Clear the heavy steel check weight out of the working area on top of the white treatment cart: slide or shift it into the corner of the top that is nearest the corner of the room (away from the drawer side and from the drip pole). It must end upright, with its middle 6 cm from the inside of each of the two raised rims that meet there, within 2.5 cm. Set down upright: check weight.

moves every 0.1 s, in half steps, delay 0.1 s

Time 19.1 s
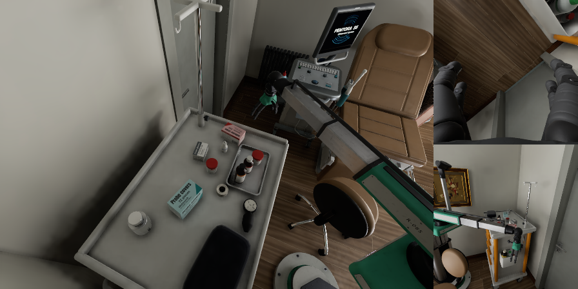C553 R586714465500600500406500465126t518426647i518574647m482574647r482426647e597652442

hold
R500494500
R500482500e500482500
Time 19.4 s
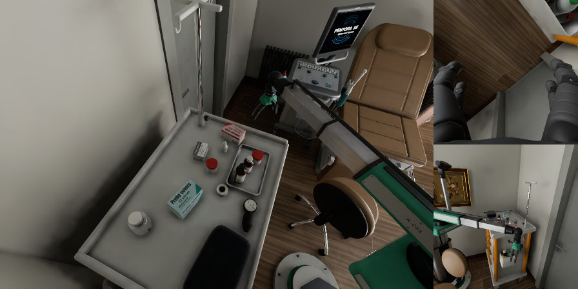C553 R586714465500600500406500465126t518426647i518574647m482574647r482426647e597652442

R500464500e500468500
R500452500e500458500
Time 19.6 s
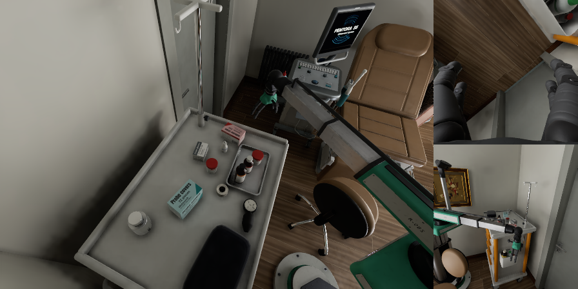C553 R586710465500600500406500465126t518426647i518574647m482574647r482426647e597648442

R500446500e500456500
R500446500e500456500
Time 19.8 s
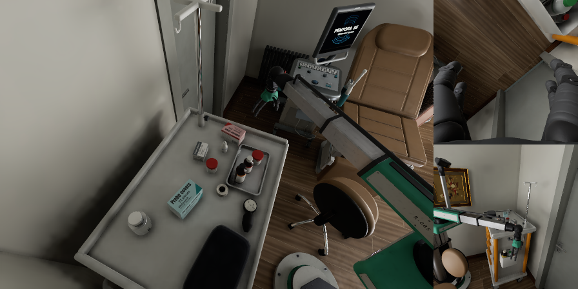C553 R586705465500600500406500465126t518426647i518574647m482574647r482426647e597643442

R500450500e500458500
R500462500e500462500
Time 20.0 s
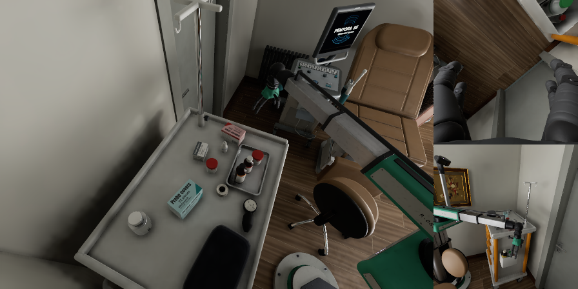C553 R586699465500600500406500465126t518426647i518574647m482574647r482426647e597638442

hold
hold
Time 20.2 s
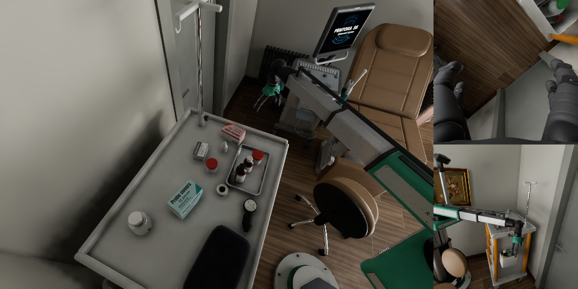C553 R586697465500600500406500465126t518426647i518574647m482574647r482426647e597636442

hold
hold
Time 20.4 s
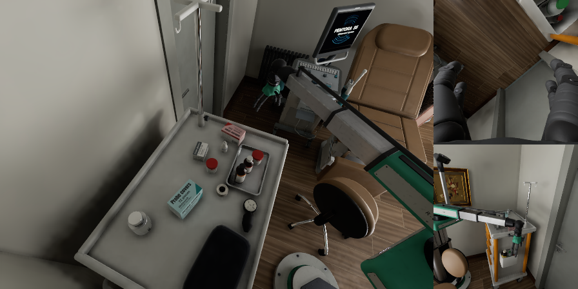C553 R586698465500600500406500465126t518426647i518574647m482574647r482426647e597636442

R496500498504502502500t500501500i500499500m500499500r500501500
R479496489521510513500t500509500i500491500m500491500r500509500
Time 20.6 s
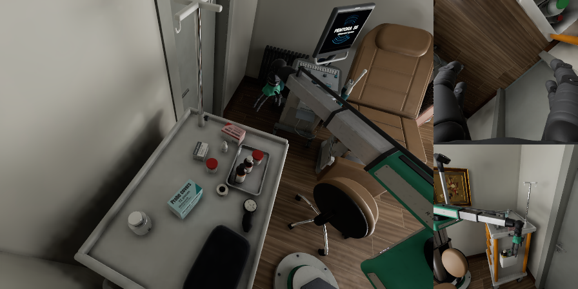C553 R586698465499600501406500466126t518426647i518573647m482573647r482427647e597636442

R459488479539520527500t500512500i500488500m500488500r500512500
R449476471547524534500t500511500i500489500m500489500r500511500
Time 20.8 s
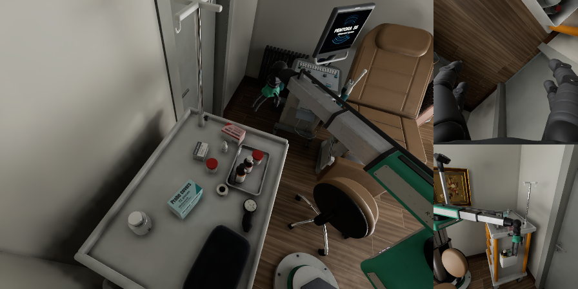C553 R581696463490598515404495472115t518434647i518565647m482565647r482435647e598636431

R441464470547524539500t500508499i500490499m500490499r500510499
R436452467543524543500t500506500i500489500m500489500r500511500
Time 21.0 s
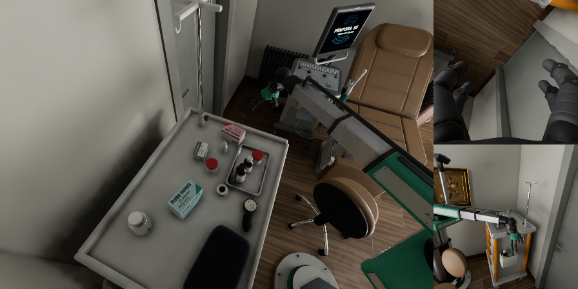C553 R573691460476590537403482481101t518441647i518558647m482558647r482442647e599636418

R435438463539524548500t500505500i500489500m500489500r500511500
R433428458535524551500t500506500i500495500m500495500r500505500
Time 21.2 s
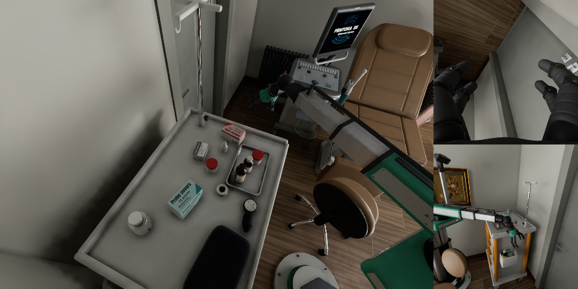C553 R567686457467581548405471485093t518444647i518552647m482552647r482448647e599636405

R431422452529522555500t500507500i500496500m500496500r500504500
R431418448524520557500t500508500i500497500m500497500r500503500
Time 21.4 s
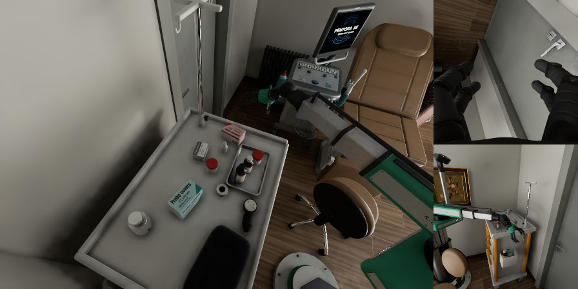C553 R559677452457567560412453489087t518448647i518550647m482550647r482450647e599636394

R431416442519518560500t500503501i500488500m500488500r500512500
R430418433513514559500t500499500i500498500m500498500r500502500
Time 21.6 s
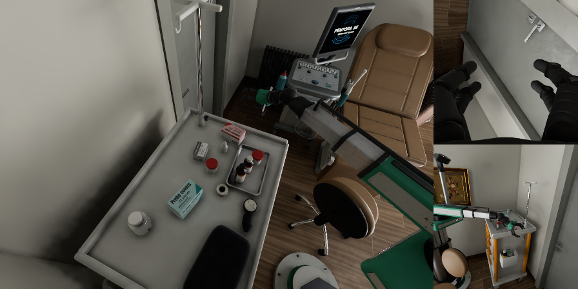C553 R550666444446549569427432491077t518451647i518544647m482544647r482456647e597636384

R429422426508512559500t500501500i500496500m500496500r500504500
R429428419502508559500i500504500m500504500r500496500
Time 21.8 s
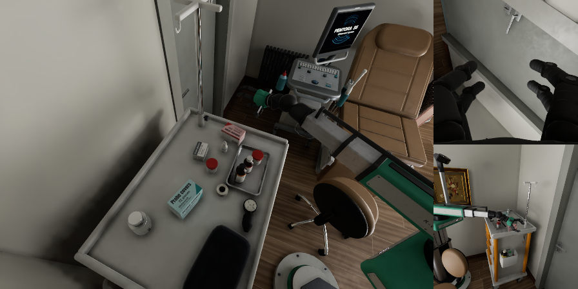C553 R544659438442538572439421493078t518450647i518544647m482544647r482456647e595636374

R430434413496504559500
R430444407488500556500
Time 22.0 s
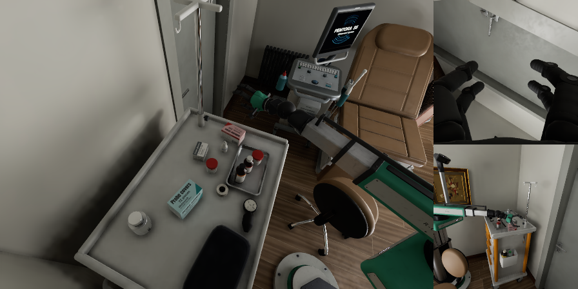C553 R536652428436526572458409496078t518452647i518546647m482546647r482454647e592636365

R430454402483498552500
R429466400477494547500
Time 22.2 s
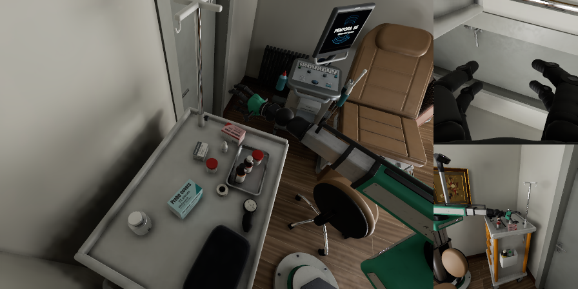C553 R527646415430516570481402504079t518452647i518547647m482547647r482453647e588636356

R426478394473492541500
R428488395468490537500
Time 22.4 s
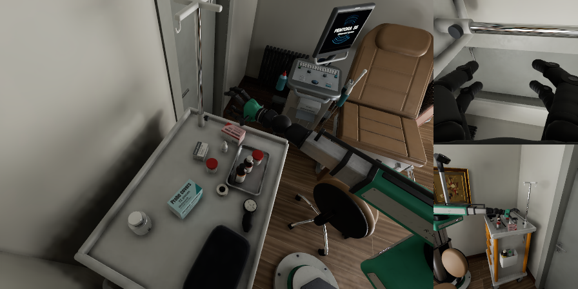C553 R519644403426513566495401515079t518452647i518547647m482547647r482453647e584636348

R429496393465490533500
R429500393462490530500
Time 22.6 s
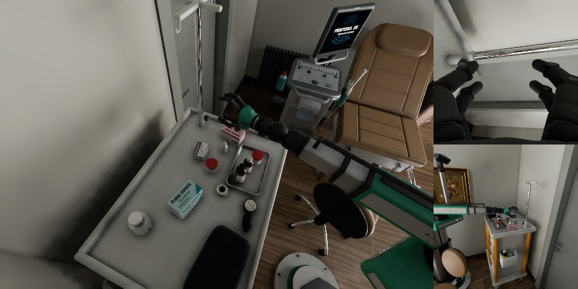C553 R513644394423513562504403525079t518452647i518547647m482547647r482453647e580636340

R430504391461490527500
R430506391458488524500
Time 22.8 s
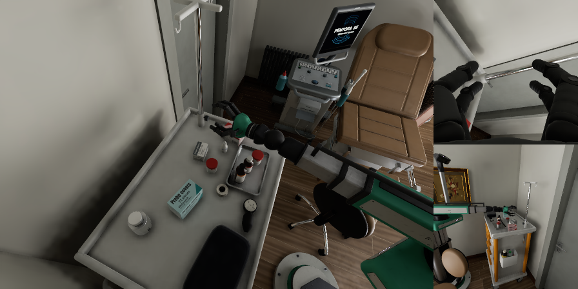C553 R505644382419514557513409540079t518452647i518547647m482547647r482453647e575636332

R430508391458488524500
R430510391457490521500
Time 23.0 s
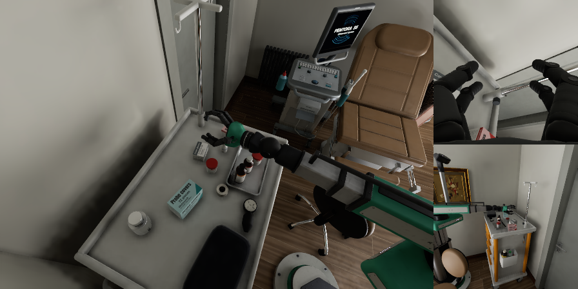C553 R498645370415515551519419555079t518452647i518547647m482547647r482453647e571636325

R432514392458490518500
R432514392458490513500
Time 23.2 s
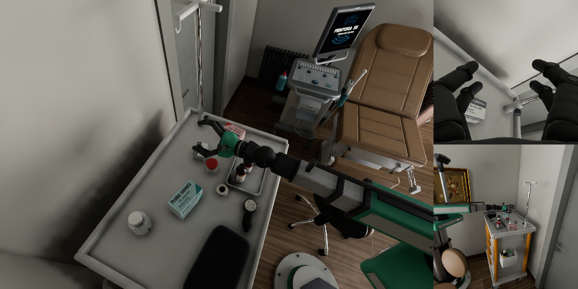C553 R490647358413517546522430568079t518452647i518547647m482547647r482453647e566636318

R433516393459490509500
R433520395459490505500
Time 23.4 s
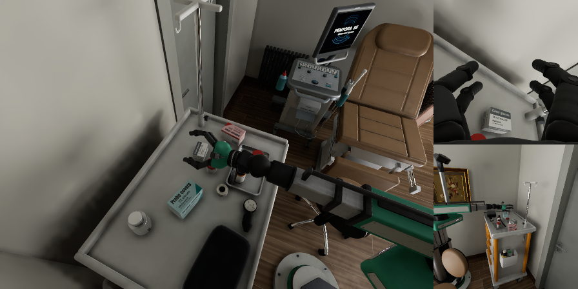C553 R481649343410521538522446581079t518452647i518547647m482547647r482453647e561636311

R433524395460492503500
R433526395461492501500
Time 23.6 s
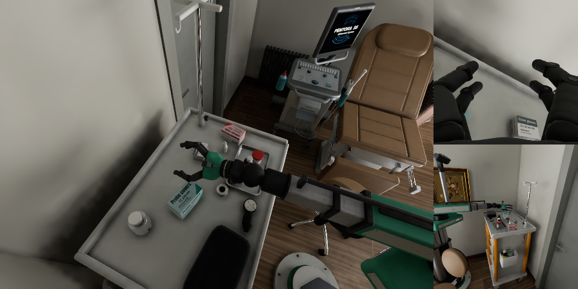C553 R473652331409526532520459589079t518452647i518547647m482547647r482453647e554636304

R435530396462492498500
R436528396465494495500
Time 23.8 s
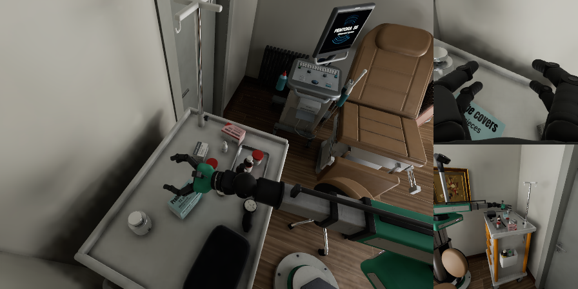C553 R466655319409531526517472595079t518452647i518547647m482547647r482453647e548636298

R436528396468494493500
R440528404469496492500
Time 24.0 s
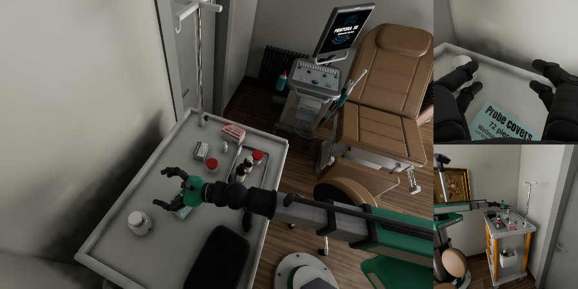C553 R461658310409535521515481597079t518452647i518547647m482547647r482453647e541636291

R448526416471496491500
R457520431477498493500
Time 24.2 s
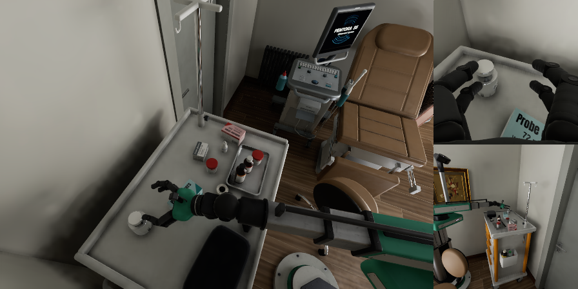C553 R455661300410540516514491599079t518452647i518547647m482547647r482453647e535636285

R467516448481500494500
R482510471487498495500
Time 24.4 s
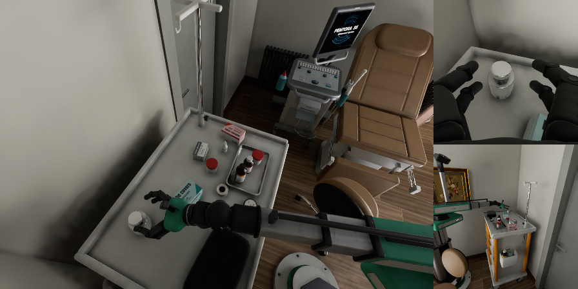C553 R451663294411543513514498599079t518452647i518547647m482547647r482453647e531636281

hold
hold
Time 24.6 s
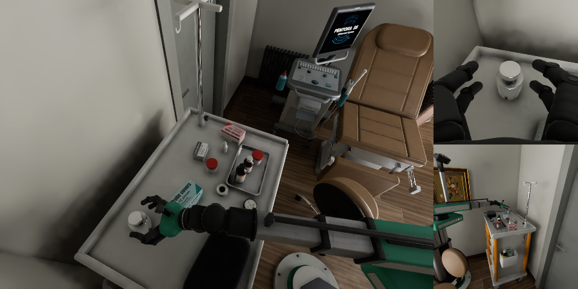C553 R451663293411545512513500599079t518452647i518547647m482547647r482453647e530636281

hold
R487516505499500491500
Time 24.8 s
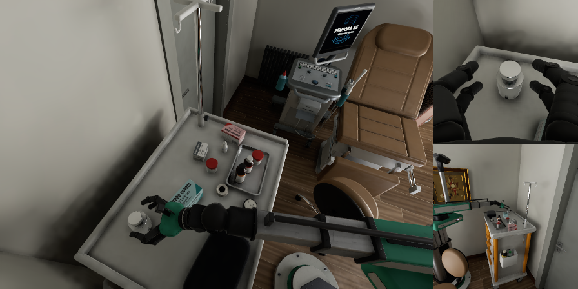C553 R451663293411545512513500599079t518452647i518547647m482547647r482453647e530636281

R474532511498500484500
R467538512498500480500
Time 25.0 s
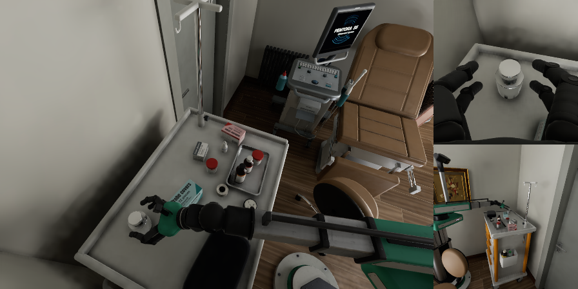C553 R447668294415552511513500599079t518452647i518547647m482547647r482453647e525636283

R472536510498500480500
R479530509499500482500
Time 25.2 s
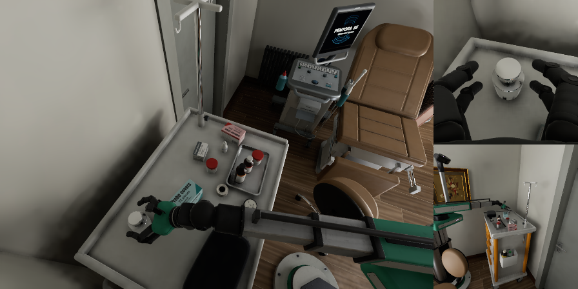C553 R445671295418557511513500599079t518452647i518547647m482547647r482453647e520636284

R486524507498500484500
R492512503
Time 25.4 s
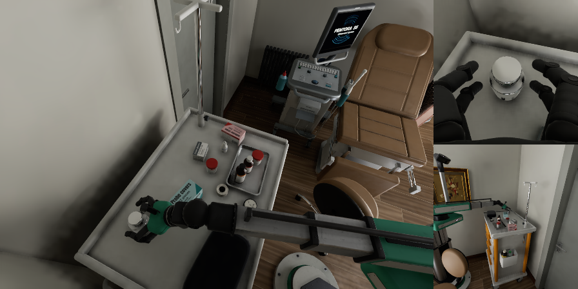C553 R443674296422561510513500599079t518452647i518547647m482547647r482453647e516636285

hold
hold
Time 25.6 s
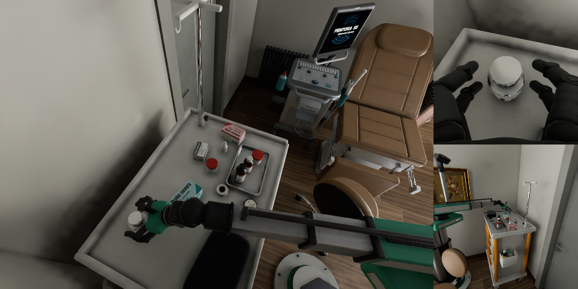C553 R443674296422562510513500599079t518452647i518547647m482547647r482453647e515636285

R500500500t500504500i500496500m500496500r500504500
Rt500512500i500489500m500489500r500511500
Ri500489500m500489500r500511500
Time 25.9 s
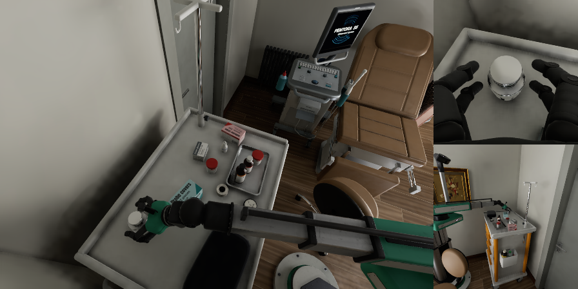C553 R443674296422562510513500599071t518457647i518543647m482543647r482457647e515636285

Rt500511500i500488500m500488500r500512500
Rt500511500i500488500m500488500r500512500
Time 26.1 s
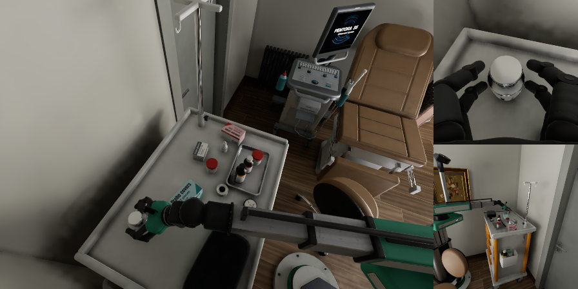C553 R443674296422562510513500599056t518464647i518536647m482537647r482464647e515636285

Rt500503499i500495499m500494499r500505499
R500500500t500510497i500485496m500481496r500518496
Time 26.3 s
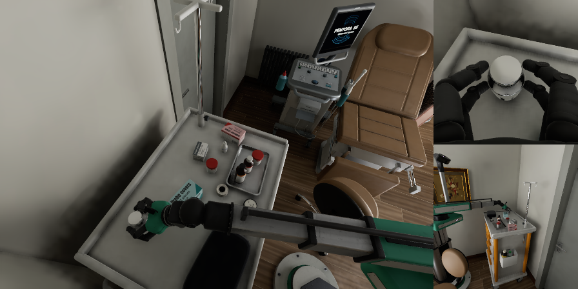C553 R443674296422562510513500599044t518470646i518529646m482536647r482465647e515636285

Rt500518493i500473489m500466488r500533488
Rt500524491i500465485m500458483r500542483
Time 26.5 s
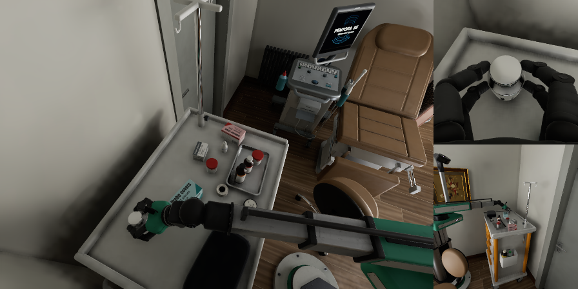C553 R443674296422562510513500599037t518474645i518527645m482534646r482466646e515636285

Rm500458483r500542483
R499498497
R489498491m500459484
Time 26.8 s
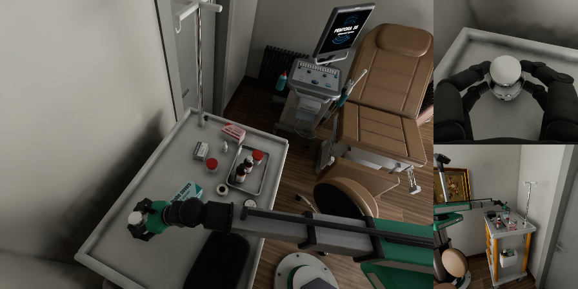C553 R443674296423562510513500599036t519474645i518526645m482533646r482467646e515636285

R477498482r500541484
R459498473t500520492i500468486r500540484
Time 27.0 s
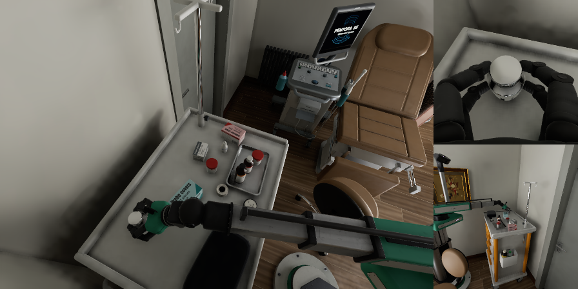C553 R442674295423563510513500599036t519474645i518526645m482534646r482467646e513636284

R450498464
R443498460
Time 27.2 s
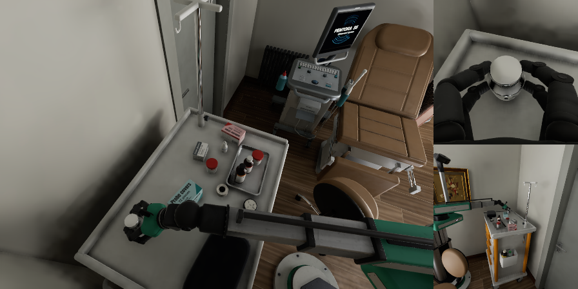C553 R438674292423563510513500599036t519474645i518526645m482534646r482467646e508636281

R443498460
R446498463
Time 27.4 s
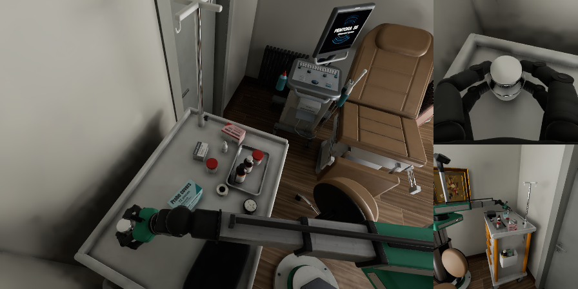C553 R432675288423563511513500599036t519475645i518526645m482534646r482467646e503636278

R453498468
R463498474
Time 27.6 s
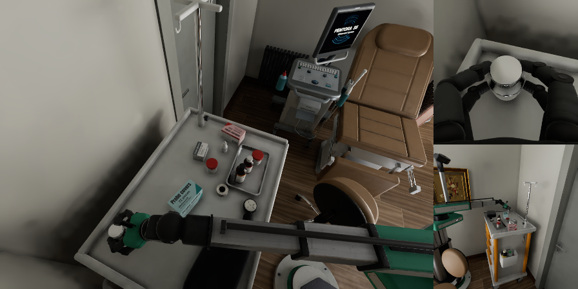C553 R427675285423563511513500599036t519475645i518526645m482534646r482467646e498636275

R473498482
R483498489
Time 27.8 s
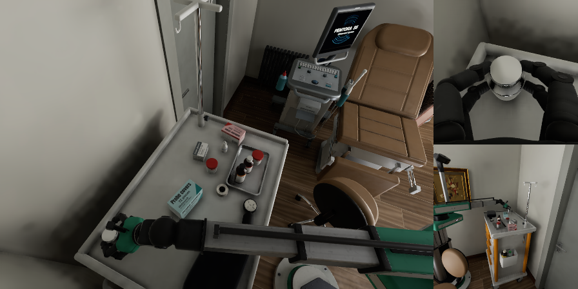C553 R424675282423563511513500599036t519475645i518526645m482534646r482467646e496636274

hold
hold
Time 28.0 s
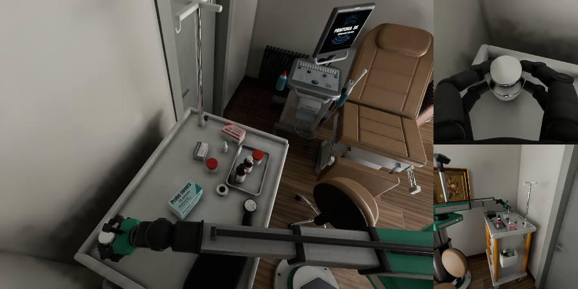C553 R424675282423563510513500599036t519475645i518526645m482534646r482467646e496636273

Rt500515495i500474490m500467489r500531490
R496498494t500505499i500491498m500488498r500511498
R498498495t500499500i500501500m500501500r500499500
Rt500498500i500502500m500502500r500498500
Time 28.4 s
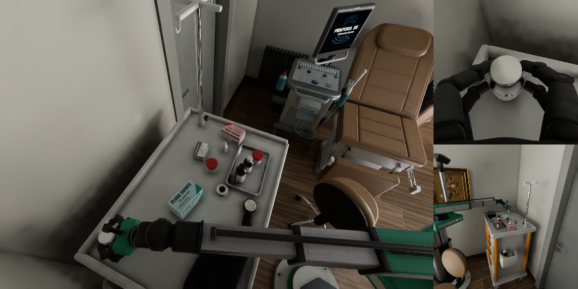C553 R424675282423563510513500599039t519474645i518528645m482535646r482466646e496636273

Rt500497500i500502500m500502500r500497500
Rt500496500i500503500m500503500r500496500
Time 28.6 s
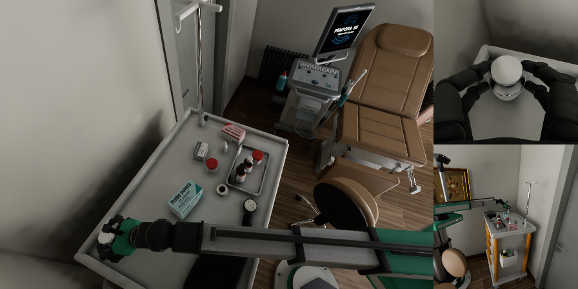C553 R423674282423562510513500599043t519472645i518530646m482538646r482464646e496636273

R501498498t500486501i500515500m500511500r500488500
R505498498t500478502i500527500m500521500r500481501
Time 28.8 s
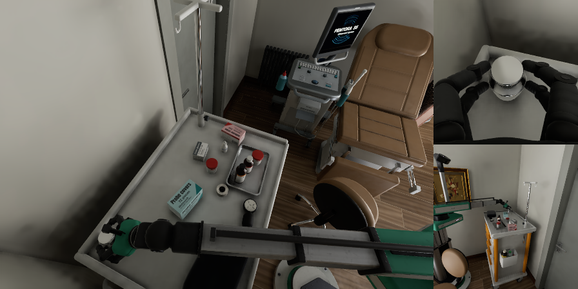C553 R424674281422562510513500599058t519464646i518538646m482544646r482458646e496636273

R514492497500500504500t500477502i500523501m500520500r500482501
R523484496503500510500i500513500m500509500r500490500
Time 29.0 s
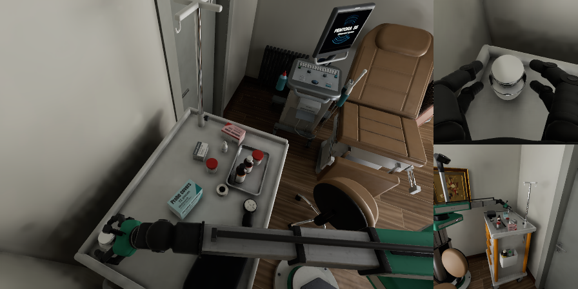C553 R425673281421560511513500599091t519448647i518554647m482557647r482446647e498636273

R539476494503500514500i500504500
R552470493501500518500m500498500
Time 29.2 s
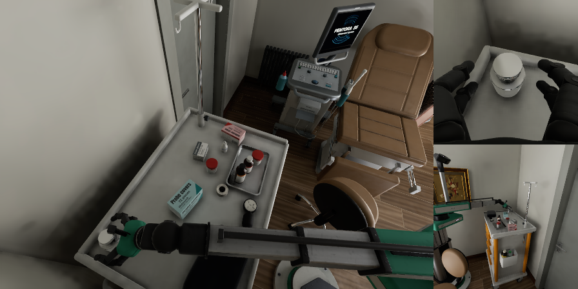C553 R429671281418557511513500599095t519445647i518556646m482557647r482445647e504636272

R564464492503500519500t499499499r500499500
R571462490502500520500
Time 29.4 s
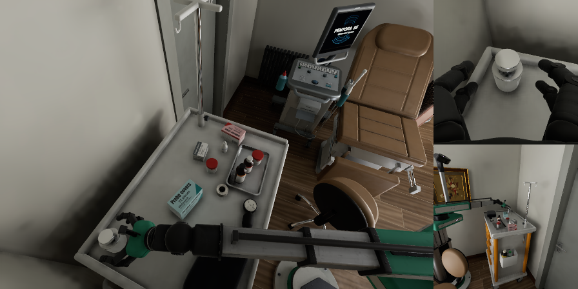C553 R438666279414549512513500599096t518444647i518556646m482557647r482444647e513636271

R571462490502500520500
R567464490502500520500
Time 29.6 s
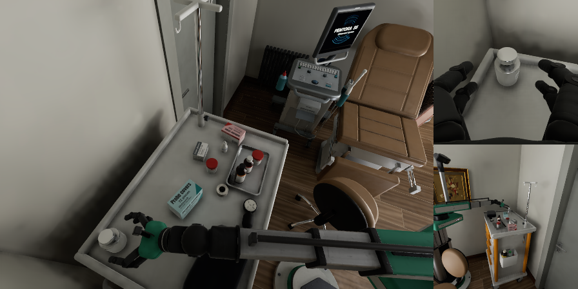C553 R445662279410542512513500599096t518444646i518556646m482556647r482444647e523636270

R559468492503500519500
R550472494502500516500
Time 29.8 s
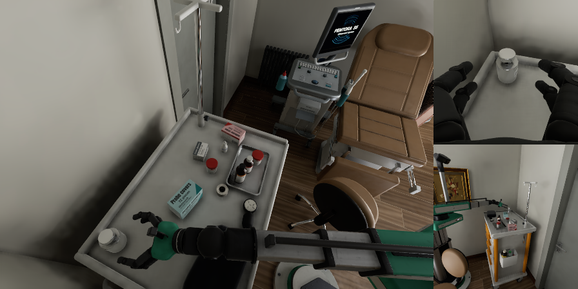C553 R452658278408536512513500599096t518444646i518556646m482556647r482444647e532636268

R528484496
R507496499501500503500
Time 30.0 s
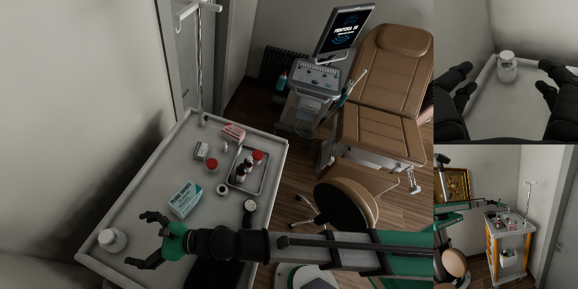C553 R454657277407534512513500599096t518444646i518556646m482556647r482444647e536636268

hold
hold
